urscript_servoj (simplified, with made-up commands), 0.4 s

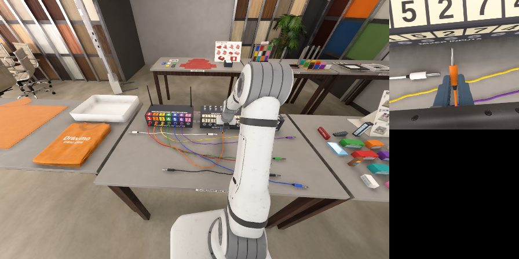R joints 14 27 108 2 30 -4, 603 -127 908, 24 -4 -97, -18 -98 0, 11. Torso joints 453. Base. Camera 6 139 1490, 73 -10 -68, -13 -99 0
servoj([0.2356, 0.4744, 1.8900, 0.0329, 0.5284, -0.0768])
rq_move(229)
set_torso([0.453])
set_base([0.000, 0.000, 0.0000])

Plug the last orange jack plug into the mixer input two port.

servoj([0.2298, 0.5327, 1.7790, 0.0089, 0.6696, -0.0518])
rq_move(254)
